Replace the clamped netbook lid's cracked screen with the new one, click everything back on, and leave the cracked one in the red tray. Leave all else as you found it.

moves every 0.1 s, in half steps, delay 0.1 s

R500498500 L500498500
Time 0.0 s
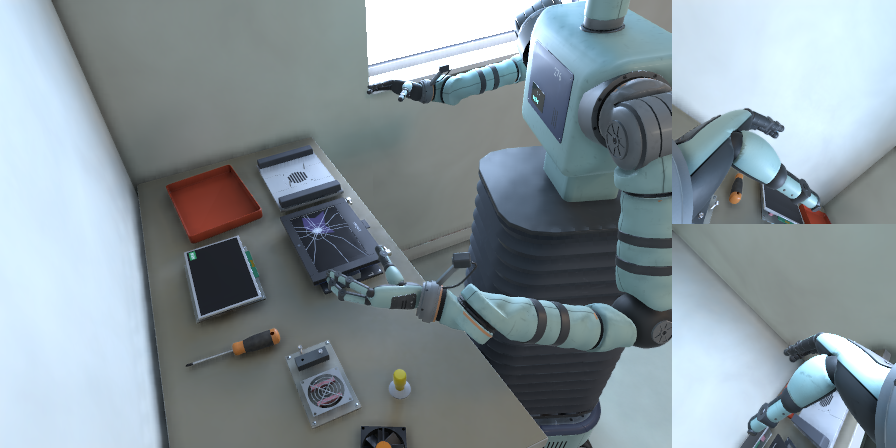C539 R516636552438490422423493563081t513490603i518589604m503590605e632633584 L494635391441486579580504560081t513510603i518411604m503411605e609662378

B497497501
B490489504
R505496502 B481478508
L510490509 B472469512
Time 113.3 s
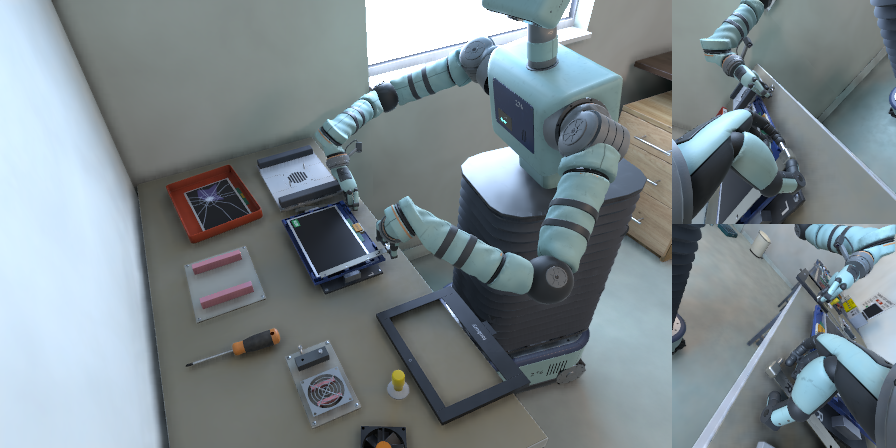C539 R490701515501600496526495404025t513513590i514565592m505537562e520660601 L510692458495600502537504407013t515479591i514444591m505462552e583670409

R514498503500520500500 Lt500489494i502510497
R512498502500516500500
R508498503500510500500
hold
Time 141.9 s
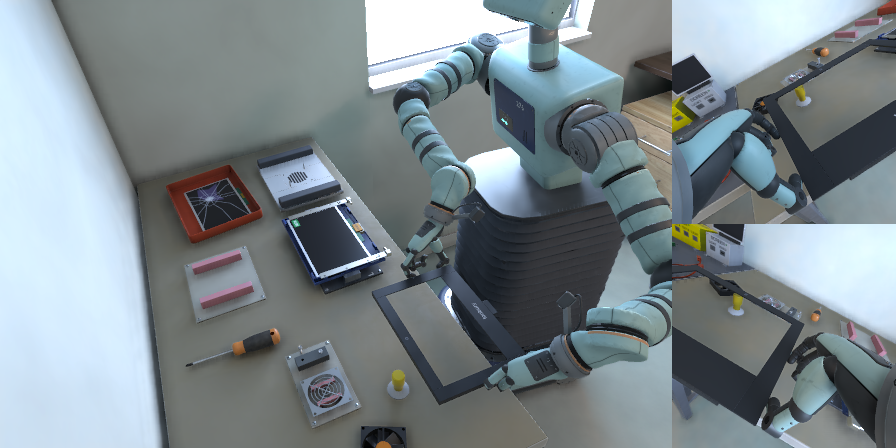C539 R529684429513593465407499462033t511508592i512570592m505536562e531630526 L555684367486593535593500537034t511492592i512429592m505463562e638667401

R482496535e477484524 L468496551i502506500
R465496554t513499500e462490545 L455496571t512499500
R453496568e456494558 L445494584
R449498574e457496566 L441496590
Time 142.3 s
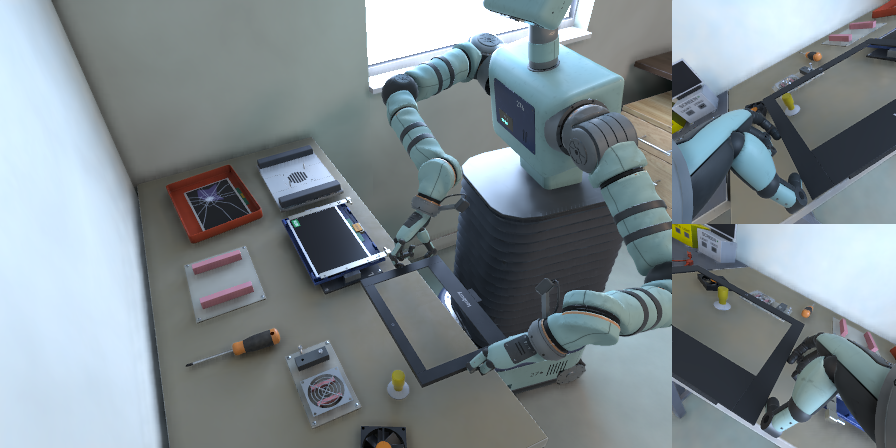C539 R521684441514593465407499462033t511508592i513570592m505536562e522627537 L546684379487593535593500537032t511492592i513431592m505463562e635670402

R449496574t513499500i501499500e462496568 L441496592
R451496573e467498569 L441496592501498502500t513499500i502503500
R451498573499500498500i501500500e471498569 L441496592i502502500
R449498574t513500500 L440496592
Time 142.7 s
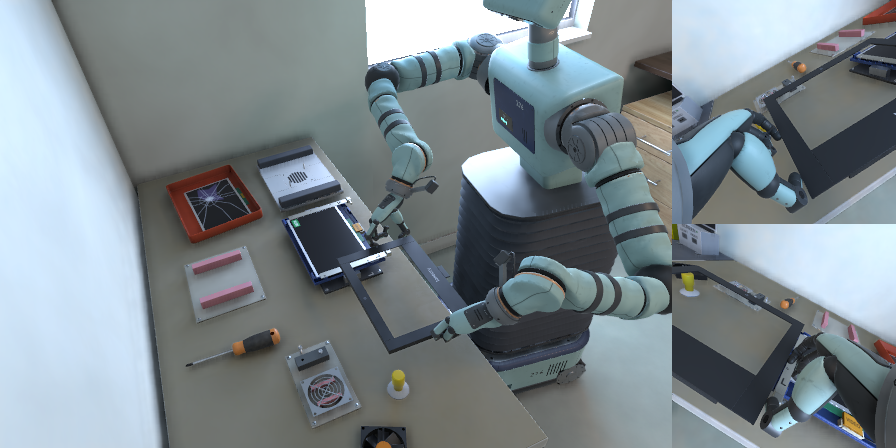C539 R508684458514593465408499462033t512508592i513570592m505536562e513626555 L534684396486593534593500538032t512492592i513432592m505463562e629672402

R449496574500500500500 L440496592i501501500
R449496572 L440494594e437514503
R449496572t514499500 L442494594501498502500t513500500i501501500e430516508
R449496574i501499501 L442496594i501500500e427514511
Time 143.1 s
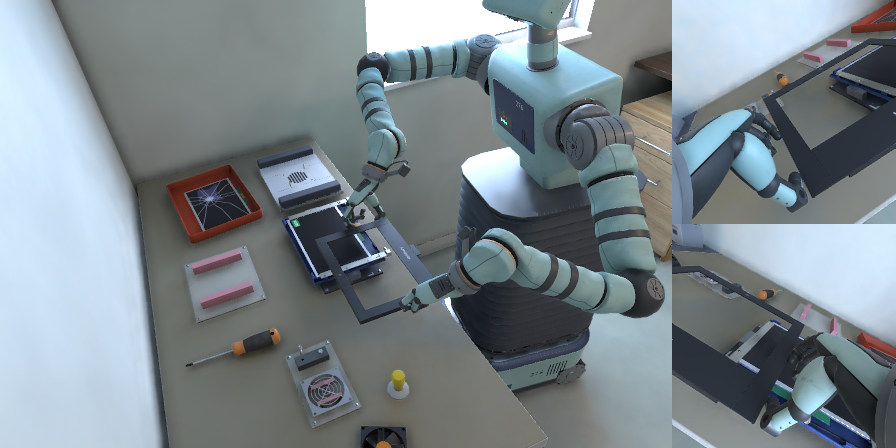C539 R495684476514593465408499461033t512508592i513571592m505536562e510625573 L521684414486593534593500538032t512491592i513431592m505463562e617673402

R449496574500500500500 L442496594t514500500e423514517
R451498573 L441496592503498501500e419516523
R450496571 L440496592e417514528
R450496571 L440496594i500499500e415514535
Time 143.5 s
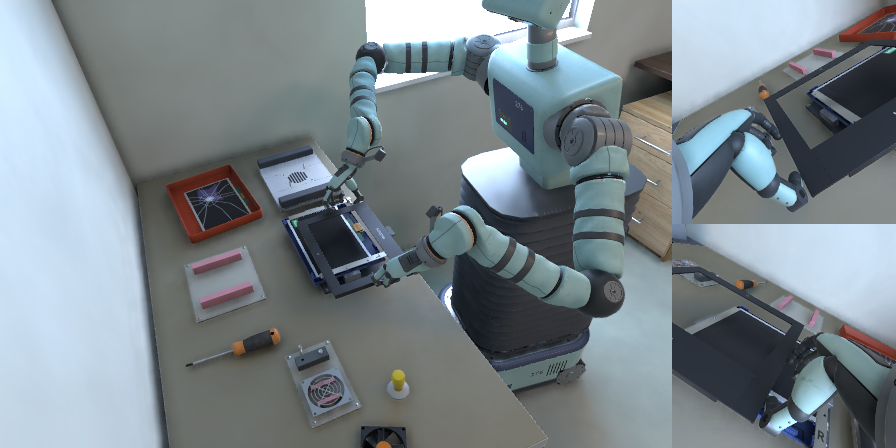C539 R483684493514593466408499460033t512508592i513570593m505536562e510624589 L509684431486593534592499538032t512491592i513431592m505463562e601676406

R452500568499500498500 L445498590t514501500e420514542
R459510559i501500500 L450508582501496502500
R470518544 L461518565t515501500
R486528520 L479528540
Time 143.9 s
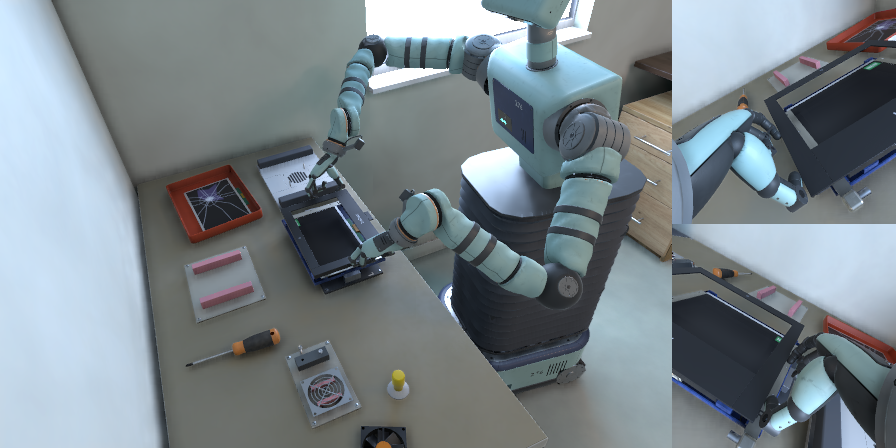C539 R472687508515593465408500460033t513508592i513571593m505536562e512624599 L498687446486593534592500539032t512491592i513430592m505463562e588678413

R499528503 L493528520
Ri501500499 L498516512i500499500
R509500490 Lt515501500
Lt515502500
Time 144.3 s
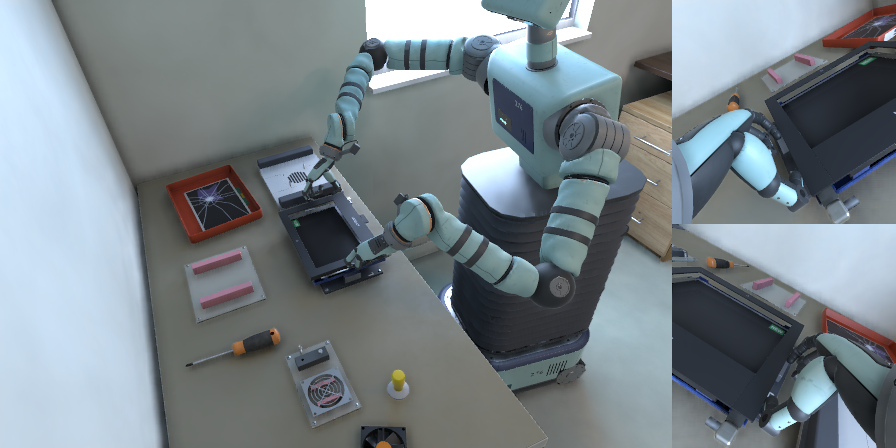C539 R471691509515593466408500460033t513508592i513571592m505536562e512626600 L497691447486593534592500538032t513491592i513430592m505463562e589680415

R507498491i500499500
Rt513499499
R508502488 L502502510
R510508487500500500500 L506508509
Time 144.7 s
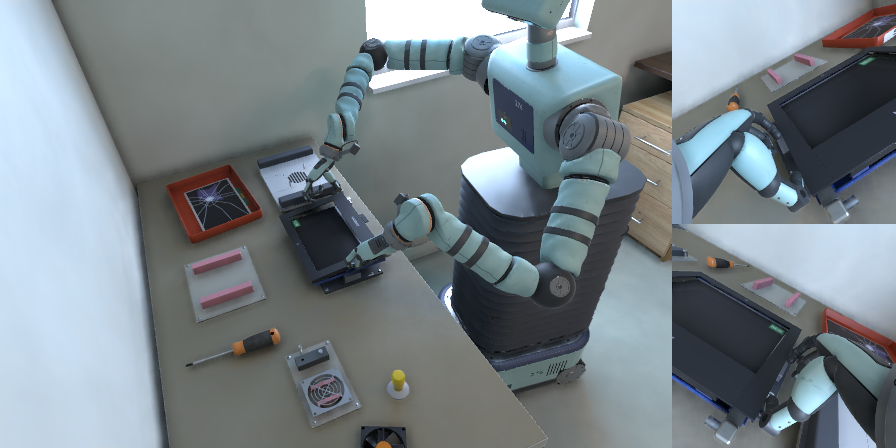C539 R471691509515593466409500459033t513508592i513570592m505536562e512626599 L498691447486593534592500538033t513492592i513429592m505463562e589681415

R510510487 L504510509
R509508490t513499500 L502508510
L500504511500496500500
R507498491
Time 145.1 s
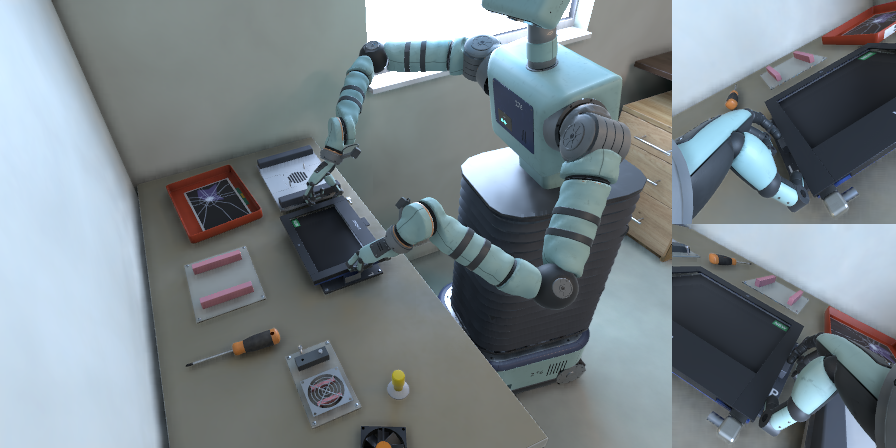C539 R471694509515593466409500459032t513508592i513570592m505536562e512628599 L498694447486593534592500538033t513492592i513429592m505463562e590681415

Ri500501500
hold
L499498509
R508498488 L499500509
R510500487 L499502509
R509502490i499500501 L498502507
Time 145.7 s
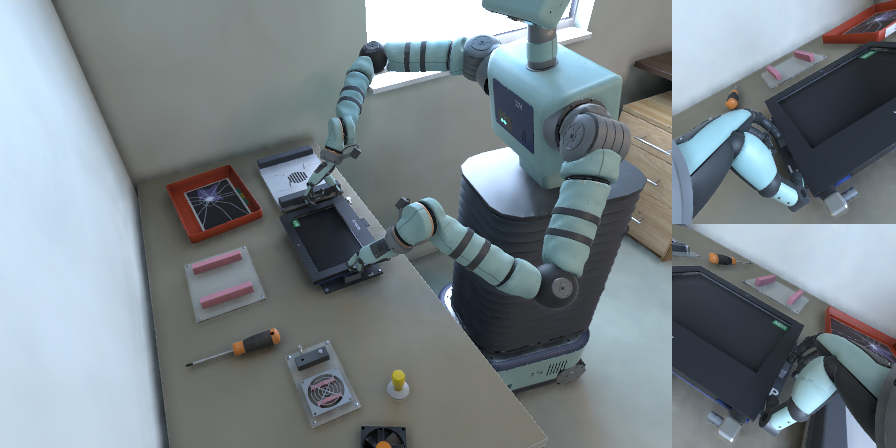C539 R471694509515593466409500459033t513509592i513571592m505536562e512628599 L498694447486593534592500539033t513492592i513429592m505463562e591682416

L499502509
R507498491
Rt513498501
R509498490 L499498509t513502500
hold
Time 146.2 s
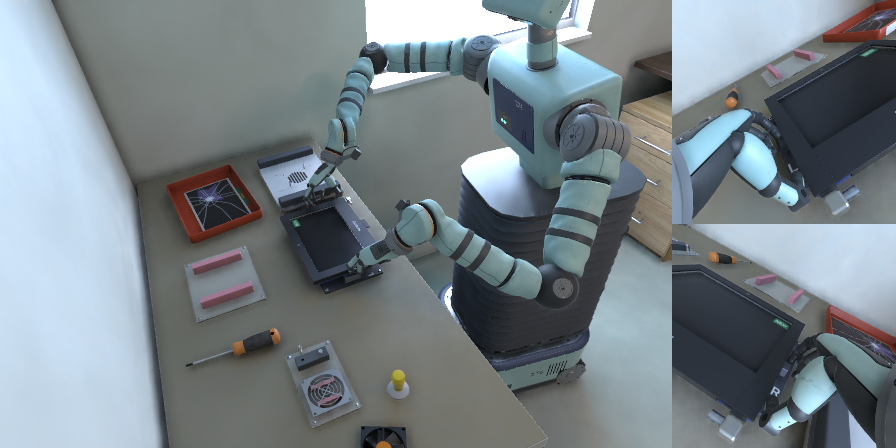C539 R471695509515593466409500459033t513508592i512571593m505536562e512629599 L498695447486593534592500539033t514492592i513429592m505463562e591682416

Ri500500499
R506498493 L499498509502498499500
R503498497498504501500 L498498507
R502498499 L499498503
R502496499 Lt512501500
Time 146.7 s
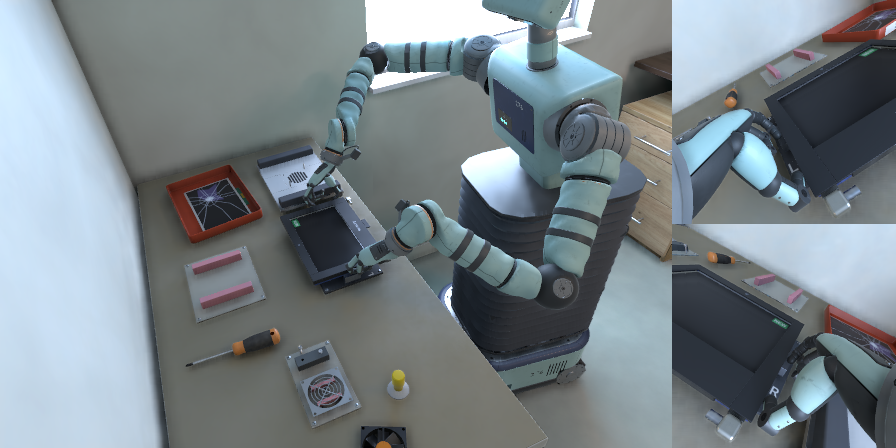C539 R471695510515593466409499459034t515507592i512571592m505536562e512629599 L498695447486593534592500538034t515493592i513429592m505463562e591682415

R501496502t510499500 L501496502
R501496504 L502496499t509501500
R500496506t507499500 L503494497
R499492509 L504492494t506500500
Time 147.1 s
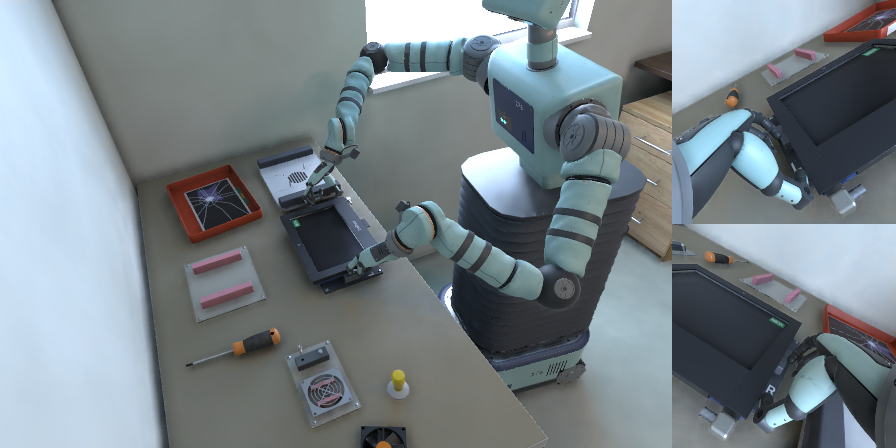C539 R470695511515593465408499460034t520507592i512571592m505536562e513629600 L498695445486593534592500539034t519493592i513429592m505463562e591681415

R501480508 L504482494
R501468504t501500500 L505470496
R501472502t498501499 L504472499t500499500
Rt492501500 Lt493499500
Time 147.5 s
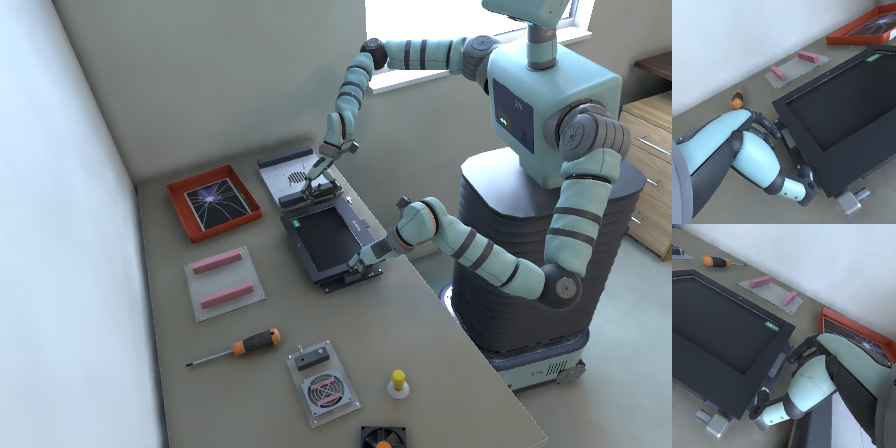C539 R470690512514593465408499460035t523506592i512571592m505536562e513626602 L499690445486593534592500539034t523493592i513429592m505463562e591680413

Rt491501500 Lt491499500
Rt492501500 Lt491499500
hold
hold
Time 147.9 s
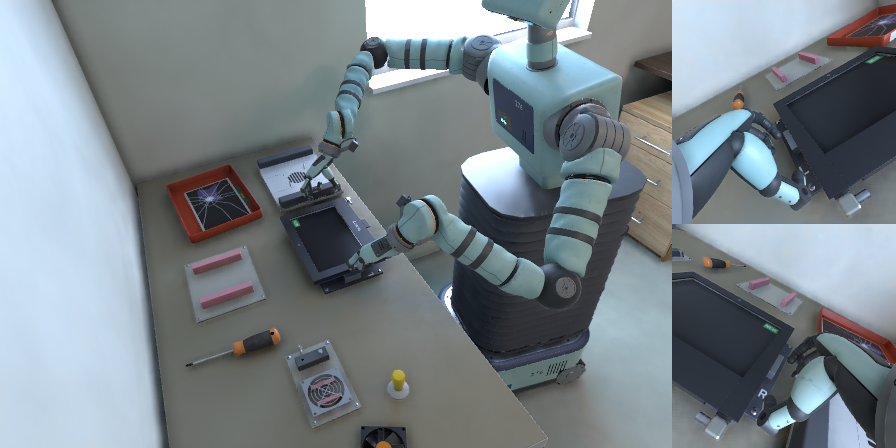C539 R470690512514593465408499460034t514508592i512571592m505536562e513626602 L499690444486593534592499540033t514492592i513429592m505463562e591679413

L503496501
R504496500
Re497494493
hold
hold
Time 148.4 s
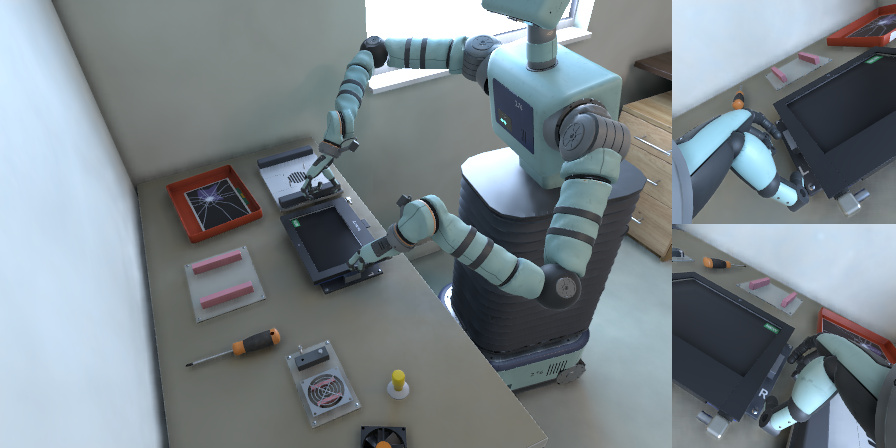C539 R470690512514593465408499460033t513508592i512571592m505536562e513625601 L499690445486593534592499540033t513492592i513429592m505463562e590680413

hold
R489498478503500501500 L487496505498500501500
R476500456504500500500 L471498509
R473506453505500502500 L459500510497500499500
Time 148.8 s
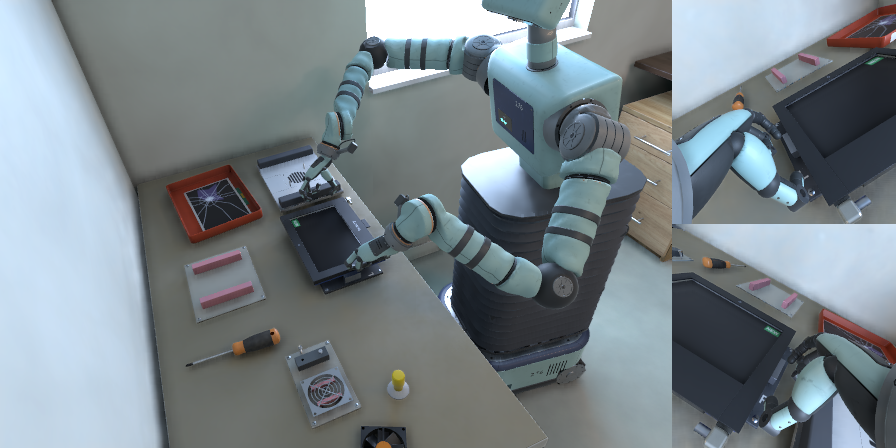C539 R467690507515593467408500460033t513508592i512571592m505536562e511625595 L496690445486593534592500540033t513492592i513429592m505463562e587679415

R479512463 L452500510495500498500
R490512480 L465504509
R499510496 L481510507
R503510501 L493512505
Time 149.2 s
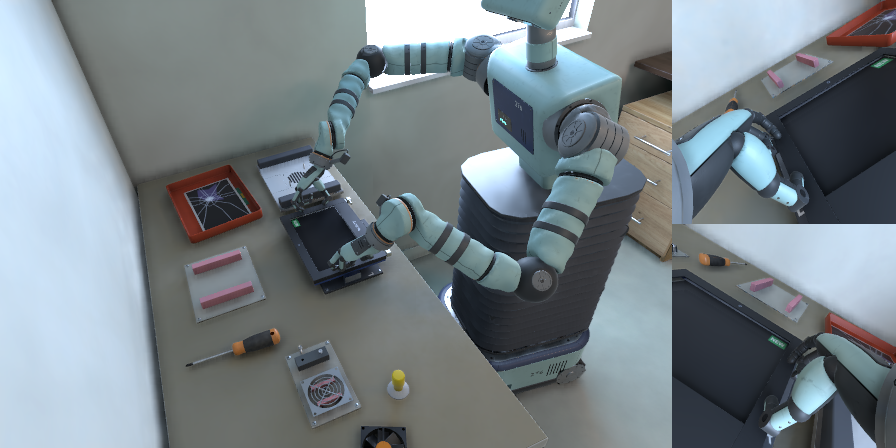C539 R464692502514594468408500460033t514508591i512571592m505536562e510627589 L488692447487594532592500539033t513492592i513429592m505463562e580678418

R503512501 L498514501
R500512500i500500501 L497514499
Rt498499501 L498514501i499500500
Ri500499501 L498514501
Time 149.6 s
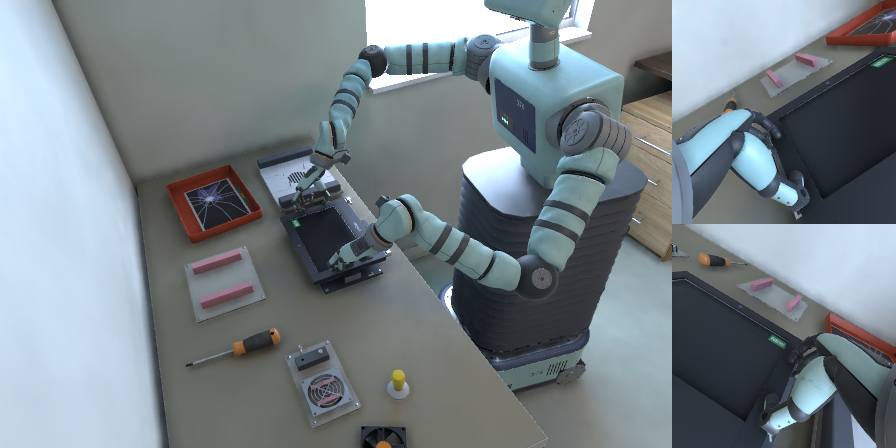C539 R464692502513594468408500460032t514509591i513571592m505536562e510628589 L488692447487594532592500539033t513492591i513429592m505463562e580678418

Lt499501501
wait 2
R500496500t497493507i500506508 L498498501t499507507i499494508
R501476502t496487511i501510513 L500478500t498513511i499490513
R506454510t497487511i501510512 L509456496t499513511i500490512
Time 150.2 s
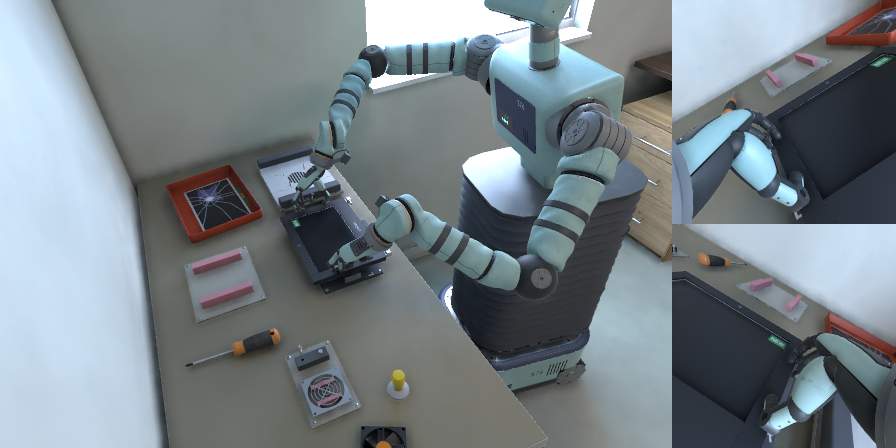C539 R464691502514594468408500460035t513507595i513572597m505536562e510626589 L487691447487594532592499539036t513494595i512429596m505463562e579677418

R512440521t500494506i502505506 L523442493t500505506i501495507
R519430531t502500502i500500501 L538430492i501500501
R522434541 L544432487
R519448538i499500499 L538448487i500499499
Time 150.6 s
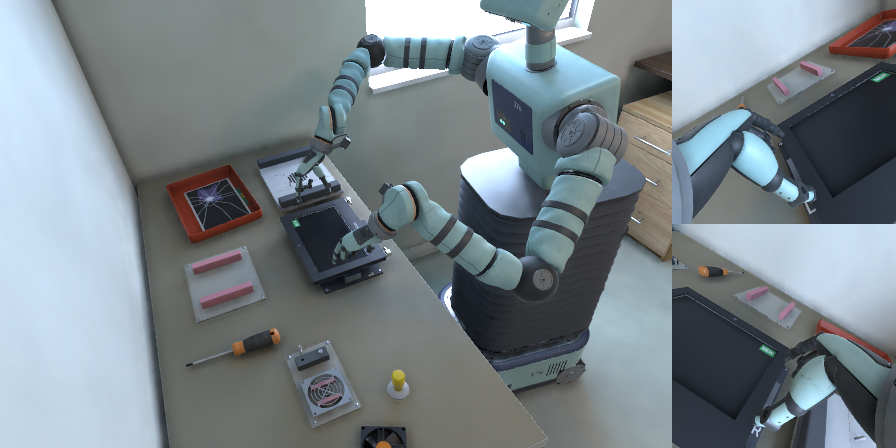C539 R466679507513594468408499460048t512498604i514580606m505536562e512618598 L492679445486594531592500540048t512502604i513421606m505463562e581672412

R510466526e510474520 L526466490i500499499
R505484513502500499500e504484505 L513482495
hold
R503498501
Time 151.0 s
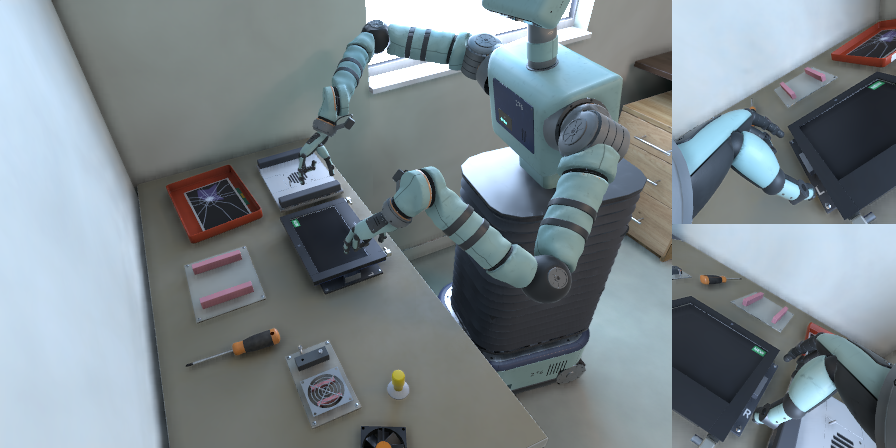C539 R468673512513594468408499460048t513498604i513580605m505536562e514614601 L497673443486594531592500540048t512502604i513420605m505463562e582670410

hold
hold
hold
hold
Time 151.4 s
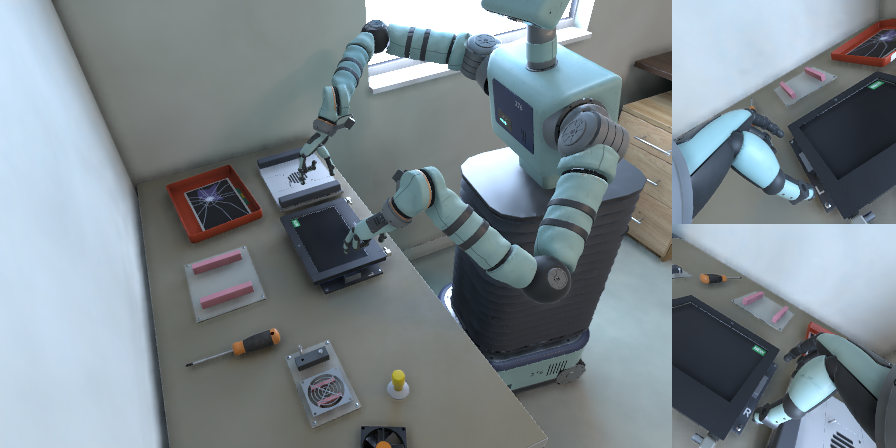C539 R468673512513594469408500460048t513498604i513580605m505536562e514614601 L497673443487594532592500540048t512502604i513420604m505463562e582670410

hold
hold
hold
hold
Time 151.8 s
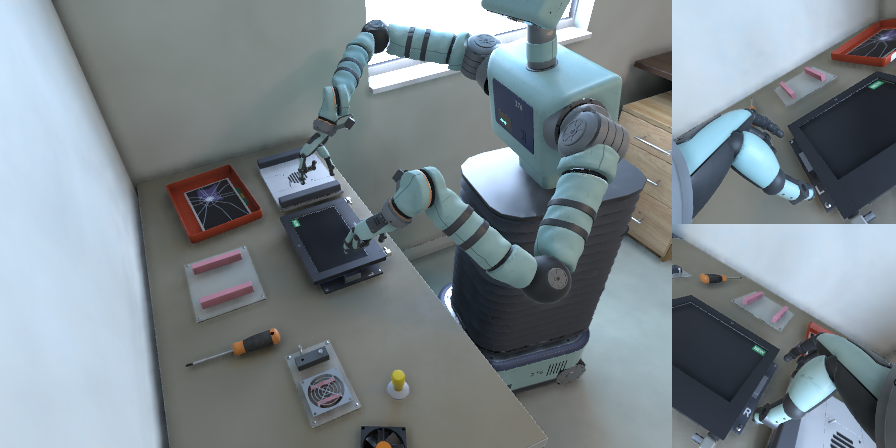C539 R468673512513594469408500460048t513498604i513580605m505536562e514614601 L497673443487594532592500540048t512502604i513420604m505463562e582670410

hold
hold
hold
hold
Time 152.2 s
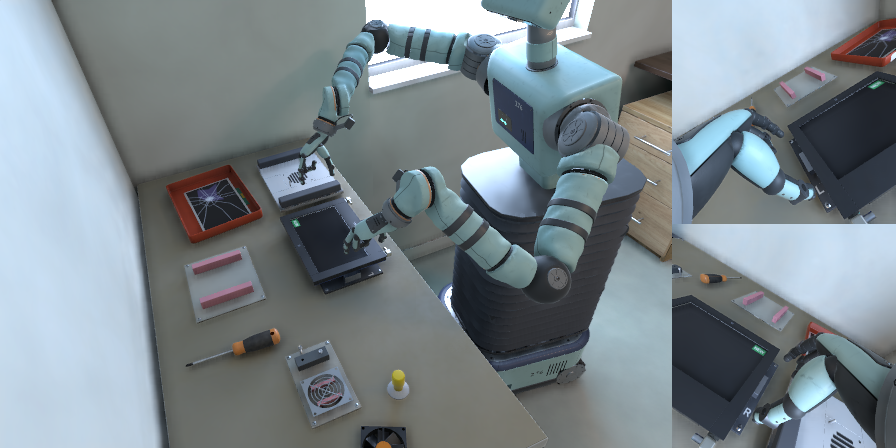C539 R468673512513594469408500460048t513498604i513580605m505536562e514614601 L497673443487594532592500540048t512502604i513420604m505463562e582670410

done
